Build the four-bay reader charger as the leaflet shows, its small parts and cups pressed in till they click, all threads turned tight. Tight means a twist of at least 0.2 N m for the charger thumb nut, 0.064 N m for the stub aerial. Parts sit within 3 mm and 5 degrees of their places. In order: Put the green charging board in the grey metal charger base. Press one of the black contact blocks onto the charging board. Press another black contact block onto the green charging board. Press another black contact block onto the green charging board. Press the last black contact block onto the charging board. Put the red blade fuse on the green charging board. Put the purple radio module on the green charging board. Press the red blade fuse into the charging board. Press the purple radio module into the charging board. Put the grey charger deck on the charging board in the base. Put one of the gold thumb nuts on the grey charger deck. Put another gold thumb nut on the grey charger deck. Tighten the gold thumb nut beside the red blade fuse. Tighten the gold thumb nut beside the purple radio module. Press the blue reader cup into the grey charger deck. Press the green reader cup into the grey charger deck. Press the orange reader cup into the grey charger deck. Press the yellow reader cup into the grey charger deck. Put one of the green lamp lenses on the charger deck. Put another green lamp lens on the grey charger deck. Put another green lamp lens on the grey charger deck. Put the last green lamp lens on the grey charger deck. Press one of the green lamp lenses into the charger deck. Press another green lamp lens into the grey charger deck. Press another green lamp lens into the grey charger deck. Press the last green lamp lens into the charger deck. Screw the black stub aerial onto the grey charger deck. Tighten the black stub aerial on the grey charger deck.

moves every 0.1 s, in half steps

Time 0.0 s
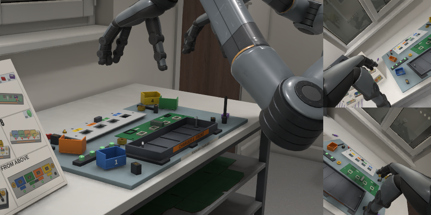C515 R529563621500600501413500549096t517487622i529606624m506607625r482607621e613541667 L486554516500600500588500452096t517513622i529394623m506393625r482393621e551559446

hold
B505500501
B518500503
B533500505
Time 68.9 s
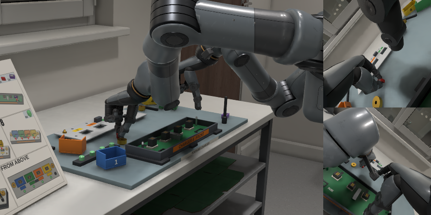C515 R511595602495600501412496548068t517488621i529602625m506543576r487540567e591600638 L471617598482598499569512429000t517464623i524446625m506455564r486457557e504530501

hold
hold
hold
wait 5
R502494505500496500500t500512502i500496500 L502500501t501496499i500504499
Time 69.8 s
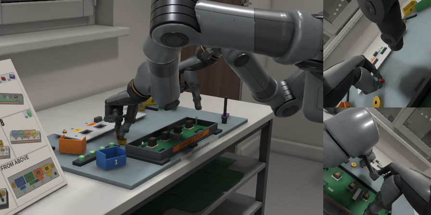C515 R511595602495600501412496548069t517488622i529602625m506544575r487540567e591600638 L471617598482598499569512429000t517464623i524446625m506455564r486457557e504530501

R508488512500492500500t500518502i499491500 Lt500499500i500501500
R520488531500478500500t500516501i499490499 Lt500501500i500499500
R534492551500464500500t500512500 Lt500502500i500499500
R549498574500448500500t500512500i500493499 Lt500502500i500498500
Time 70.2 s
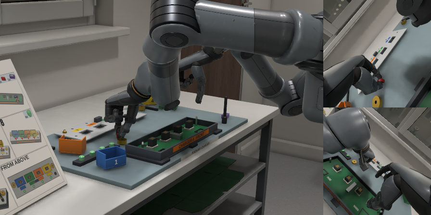C515 R517593611496600500404496528043t517508624i527590625m506544575r487540567e598600644 L471617598482598499569512429000t516466624i524444625m506455564r486457557e504530501

R557500588500438500500i499489500 L500498500t500503500i500497500
R563500594501434498500i499486500 L500492500t501505500i501494500m500501504r500501504
R563500594503432499500i500495500 L500482500t501502500m500501507r500501505
R563500594502430501500i500495500 L501470498500504500500m500501507r500501505
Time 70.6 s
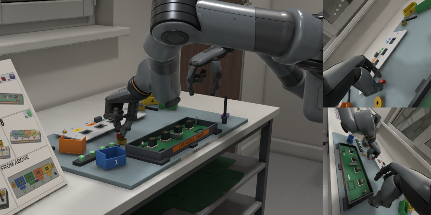C515 R530593631497600499402497478030t517515624i526578625m506544575r487540567e622600656 L471614598482598499569512428006t517470624i525438625m506456569r487458561e504529500

R563500594500432500500 L501462498499512497500t500501500m500500506r500501505
R563500594501432498500t500502500e544482521 L500468500499528497500t500506500i501494500m500500504r500501504
R561502593503432499500t500503500i500497500e525480518 L500484500501542496500t500507500i501493500r500501503
R554508584503436499500t501514498i499487498m500500498r500500498e525468529 L498496499500556494500r500501502
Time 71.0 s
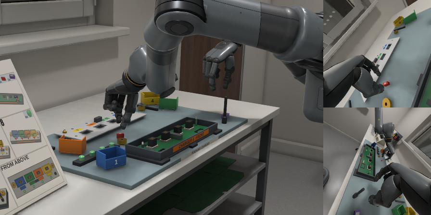C515 R544593651497600498426497433025t517518624i526573625m506544575r487540567e633596660 L471609598485599502549510414014t517475624i525432625m506456574r487459566e506524497

R546516571501446498500t500503500i500497500m500500499r500500499e531450542 L500500500500566494500m500500501
R531518548499466497500t499498500i500504501m500500501r500500501e530456535 L499498502502552494500
R515518523501486498500m500500501r500500501e520474516 L499498502501536496500
R505518508501494498500e509492504 L499500502499526497500
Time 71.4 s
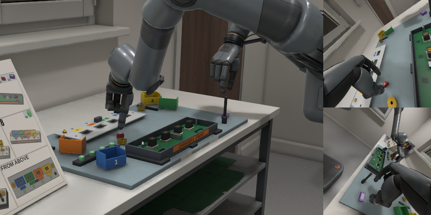C515 R550597660499600498442498418024t517519623i526574625m506544575r487540567e639588667 L471609598490599507516509402016t517476624i526431625m506456575r487460566e509512504

R504518506500494500500 L497498501499524497500
R505520508500494500500 L497494503501526498500e506484536
R504526508 L497496501499536497500e492516510
R500540500 L500504496496552494500e486530520
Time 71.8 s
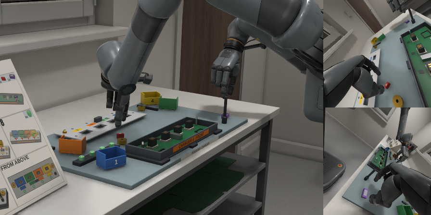C515 R551602661499600498445497417024t517518623i526574625m506544575r487540567e641588666 L471608599493599508491508401016t517476624i526431625m506456575r487460566e510508513

R499550497 L501506496496566494500e484540537
R499550502 L502504501496574494500e481554540
R501540503 L500500504493574495500e480568542
R500522500 L499500502493572495500e483576545
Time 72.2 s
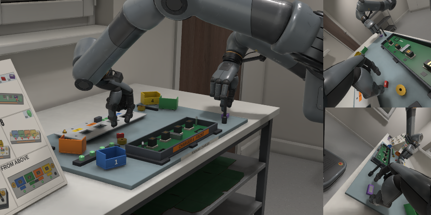C515 R551612661499600498445498417024t517518623i526574625m506544575r487540567e643591663 L471609599500600505441504419016t517476624i526431625m506456575r487460566e506518521

R499510497 L500506500495562496500e488576543
R501504498500498500500 L499512502496548499500
L501516503496532499500e500554530
L503514503498516499500e499536515
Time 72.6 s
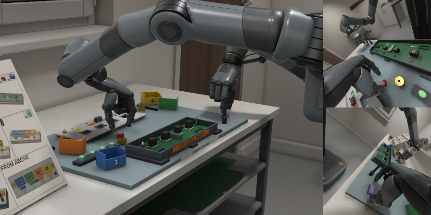C515 R551613661499600498446497416024t517518623i526574625m506544575r487540567e643591663 L471611599503600502419503442016t517476624i526431625m506456575r487460566e505532530

R500498500 L501512498498506499500e500520504
hold
L500502500
hold
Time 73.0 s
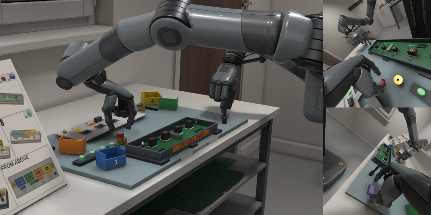C515 R551613661499600498446498416024t517518623i526574625m506544575r487540567e643592663 L471612599503600501418503443016t517476624i526431625m506456575r487460566e505535531

hold
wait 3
R500504500 L500504500502498501500
R500510500 L499510502502496501500
R501518498 L499518502500496500500e497522490
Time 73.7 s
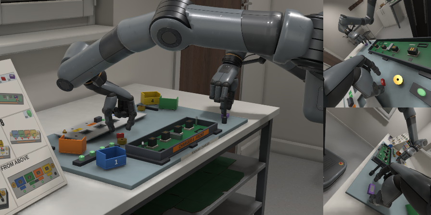C515 R551614661499600498446497416024t517518623i526574625m506544575r487540567e643592663 L471614599503600502418503442016t517476624i526431625m506456575r487460566e505536530

R503524499 L500524500e496530492
R502522501 L499522497e496522494
R500514500 L500514500e496514499
Le500510500
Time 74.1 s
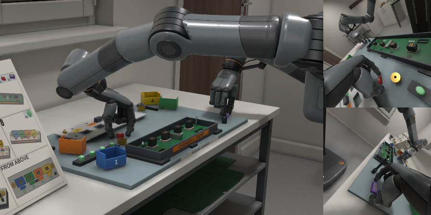C515 R551618661499600498446498416024t517518623i526574625m506544575r487540567e644593662 L471618599503600502419503441016t517476624i526431625m506456575r487460566e504541529

hold
hold
hold
R500500500t501503500i500496499 L500498500t500496500i500505500
R500498500t500506500i499494499 L500496500t500494500i499507500
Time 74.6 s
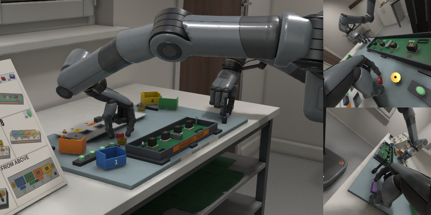C515 R551618661499600498446498416024t516518623i526573625m506544575r487540567e644593662 L471618599503600501419503441015t517476624i525432625m506456575r487460566e504541529

Li499507500
Rt500505500i500496500 Lt500496500i499507499
Rt500504500i499497500 Lt500496500i499507499
Rt500504500 Lt500498499i500504499
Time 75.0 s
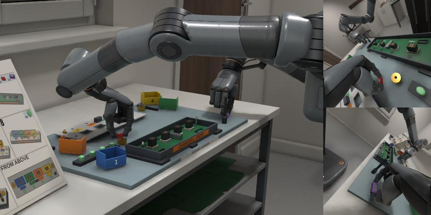C515 R551618661499600498446498416015t517524624i525568625m506544575r487540567e644593662 L471617599503600502419503441007t517471624i525440625m506456575r487460566e504541529

Lt501493498i500507498m500500498r500500499
Rt501507498i499493498m500500497r500500497 Lt501488496i499512495m500500497r500500497
Rt502511497i499488497 Lt502487496i499513495m500500497
Rm500500497r500500497 Lt502486496i499513495m500500497r500500497
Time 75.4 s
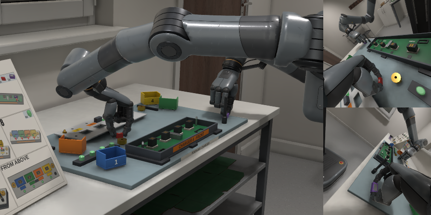C515 R551618661499600498446498416013t516526623i525567624m506544572r487540564e644593662 L471617599503600502419503441005t516470623i525441625m506456572r487460564e504541529

R500498500t502512498i499488497m500500497r500500497 L500498500m500500497r500500497
R500494500t502512497m500500497r500500497 L500492500t503487497m500500497r500500497
R498486499m500500497r500500497 L503484499500498500500t504487497m500500497r500500497
R496468499502504501500m500500497r500500497 L507464492500496500500
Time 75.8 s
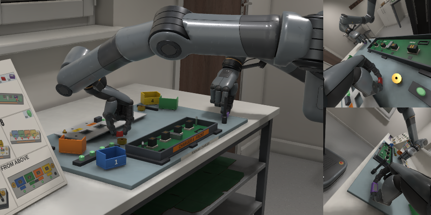C515 R551616661499600498446498416013t516526623i525567625m506544569r487540561e643592662 L471616599503600501419503441005t515470623i525441625m506456568r487460560e504539528

R490450498502510501500 L515446482500490500500m500500497r500499497
R477436493501524498500i499488496m500500497r500501498 L532446461500478500500e498436409
R461428490501536498500 L550454440500466500500e507434374
R457424488503538499500 L566472422500454500500m500499498r500499499e523438355
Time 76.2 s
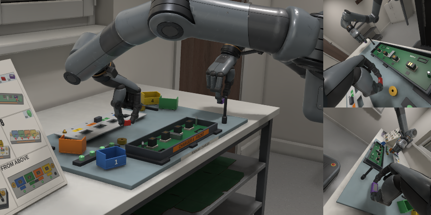C515 R546603660499600499432499427013t516526623i525566624m506544565r487541558e640590665 L478605591502600502430503429005t516470623i525441625m506456565r487459557e504526510

R464426488503534499500i499488497m500501498r500501499 L577490414501448498500e540448355
R477434493501524498500 L582506411501450498500e551466363
R488444498500512500500 L578516418501452498500e557490378
R496462499 L559528439501462498500e544510412
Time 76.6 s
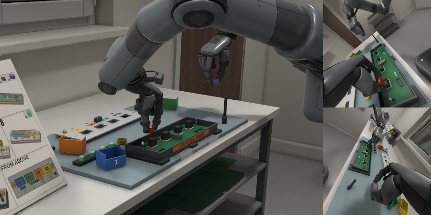C515 R540589659500600500420500440013t516526623i525566625m506545563r487542557e633586669 L494606572501600503462503407005t516470623i525441625m506455564r487458557e514518480

R500480500 L541536458499476497500e527518446
R499494502 L521530478499488497500e512516474
L507518492e504512491
L501508498
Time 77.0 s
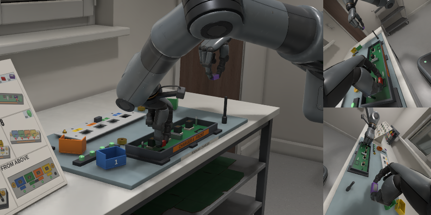C515 R540586659500600500420500441013t516526623i525566625m506545563r487542557e632585669 L500612566501600503474503404005t516470623i525441625m506455564r487458557e518522472

L500502500
hold
hold
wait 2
L500500500500498500500t505486496r500499499
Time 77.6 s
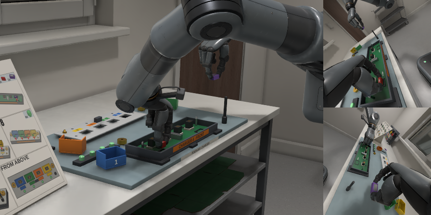C515 R540586659500600500420500440013t516526623i525566625m506545563r487542557e632585669 L500612567502600503473503404005t516470623i525441625m506455564r487458557e518522472

hold
hold
L500502500500498500500
L500506500500496500500t503487496
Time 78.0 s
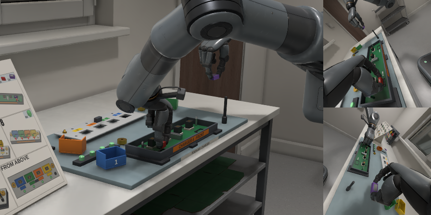C515 R540586659500600500420500440013t516526623i525566625m506545563r487542557e632585669 L500612567501600503475503403006t517470623i525441625m506455564r486457556e518522472

L501508503499492497500
L501508503499492497500
L499508502500494500500
L500510500500496500500
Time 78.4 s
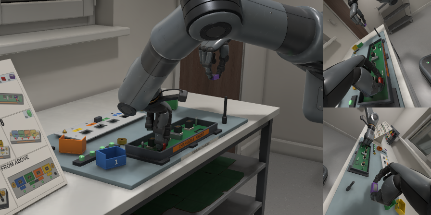C515 R540586659500600500420500440013t516526623i525566625m506545563r487542557e632585669 L499614567502600503480503402006t517470623i525441625m506455564r486457556e518522472

L500510500
L500510500
L500514500
L500500500
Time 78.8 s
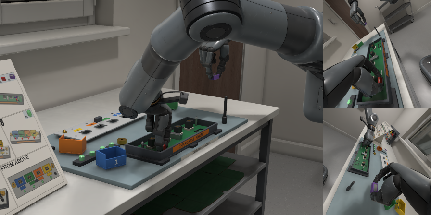C515 R540586658500600500420500440013t516526623i525566625m506545563r487542557e632585669 L500615567502600503481503402006t517470623i525442624m506455564r486457556e517523473

hold
hold
L500500500
hold
hold
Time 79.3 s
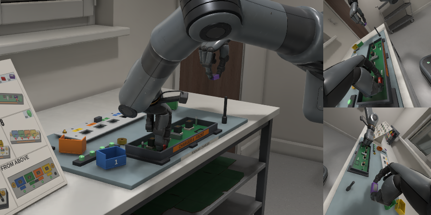C515 R540586659500600500420500440013t516526623i525566625m506545563r487542557e632585669 L500615567502600503481503402006t517470623i525441625m506455564r486457556e518523473

L500494500
Rt504512497r500501499 L500488500
L502488501
L502492501
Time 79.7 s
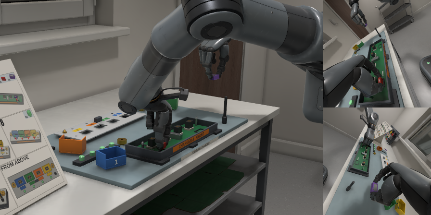C515 R540586659500600500420500440013t517526623i525566625m506545563r486543556e632585669 L500613567502600503481503402006t517471623i525441625m506455564r486457556e518522472

hold
hold
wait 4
Rt502512497
hold
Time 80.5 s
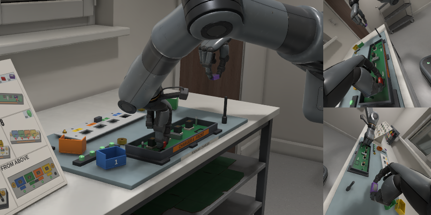C515 R540586659500600500420500440013t517526623i525566625m506545563r486543556e632585669 L500613567502600503481503402006t517471623i525441625m506455564r486457556e518522472

hold
L500502500500502500500
L500504500503506499500
L497506501503508499500
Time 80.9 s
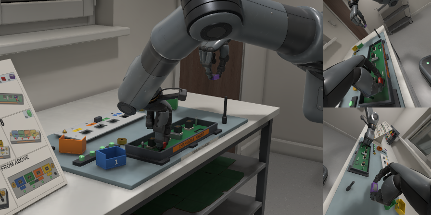C515 R540586659500600500420500440013t517526623i525566625m506545563r486543556e632585669 L500613567503600504478504403006t517471623i525441625m506455564r486457556e518522472

L497508501503508499500
L499508502503506499500
L500510500
L500512500
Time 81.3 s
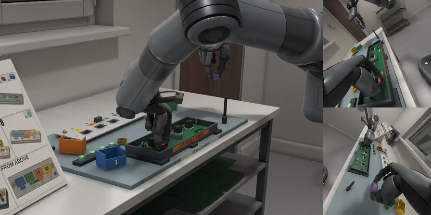C515 R540586659500600500420500440013t517526623i525566625m506545563r486543556e632585669 L499614567504600505475506403006t517470623i525441625m506455564r486457556e517524473

L500500500t502486497i499511496
hold
hold
hold
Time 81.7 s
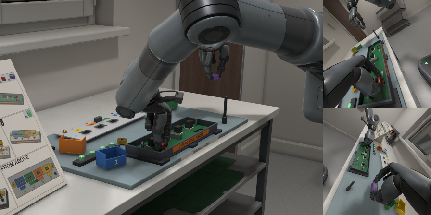C515 R540586659500600500420500440013t517526623i525566625m506545563r486543556e632585669 L499614567504600505475505403005t516470623i525441625m506455564r486457556e517524473

hold
Rt501512498i499487496
hold
L500500500
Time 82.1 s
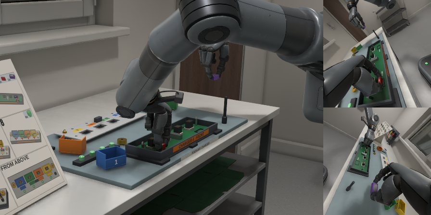C515 R540586659500600500420500440013t516526624i525566625m506545563r486543556e632585669 L499614567504600505475505403005t516470623i525441625m506455564r486457556e517524473

L500496500
L500496500
L500496500
L502496501
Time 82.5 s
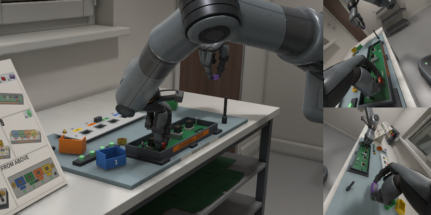C515 R540586659500600500420500440013t515526624i525566625m506545563r486543556e632585669 L499613567504600505475505403005t516470623i525441625m506455564r486457556e517524473

hold
hold
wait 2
Rt504512497
hold
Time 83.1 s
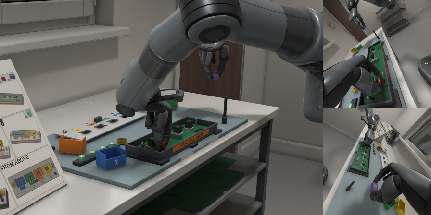C515 R540586659500600500420500440013t516526624i525566625m506545563r486543556e632585669 L500613568504600505475505403005t516470623i525441625m506455564r486457556e517523473

hold
hold
hold
L498502499497496503500
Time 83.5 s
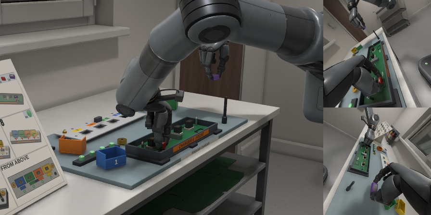C515 R540586659500600500420500440014t517526624i525566625m506545563r486543556e632585669 L499613567504600504475505403005t516470623i525441625m506455564r486457556e517523473

L498502499494494504500
L500502500493494502500
L500504500495494502500t504486496i499512496
L501508498497496501500
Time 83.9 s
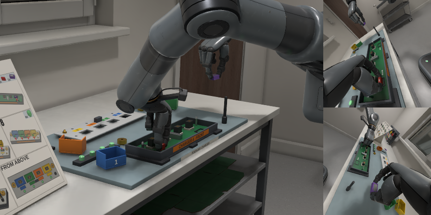C515 R540586659500600500420500440014t517526624i525566625m506545563r486543556e632585669 L499614567501600500479501402005t516470623i525441625m506455564r486457556e517522474

L500510500
L500514500
L500500500
hold
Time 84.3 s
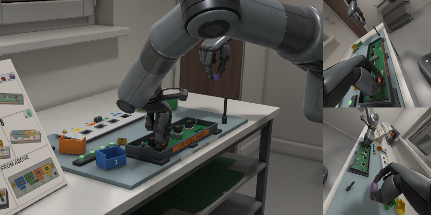C515 R540586659500600500420500440014t517526624i525566625m506545563r486543556e632585669 L499614567501600500480501402005t517470623i525441625m506455564r486457556e517522474

hold
hold
hold
hold
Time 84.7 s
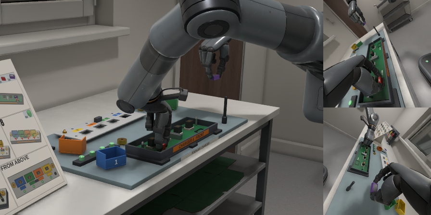C515 R540586659500600500420500440014t517526624i525566625m506545563r486543556e632585669 L499614567501600500480501402005t517470623i525441625m506455564r486457556e517522474

L500496500
L501492498
L501492498
L500494500
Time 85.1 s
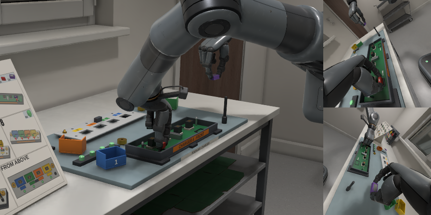C515 R540586659500600500420500440014t517526624i525566625m506545563r486543556e632585669 L499613567501600500480501402005t517470623i525440625m506455564r486457556e518521473

Rt501512497i499488496
hold
hold
hold
